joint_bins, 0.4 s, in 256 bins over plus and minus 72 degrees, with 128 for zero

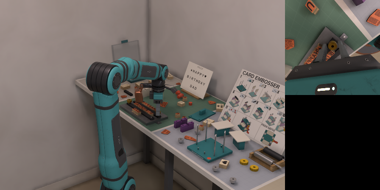R joints -8 -13 125 0 68 -114, 493 58 847, 0 0 -100, -85 -53 0, 36. Camera -1311 -1061 1904, 75 51 -41, 56 -83 0

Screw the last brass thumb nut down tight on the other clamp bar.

128 128 128 128 128 128 1
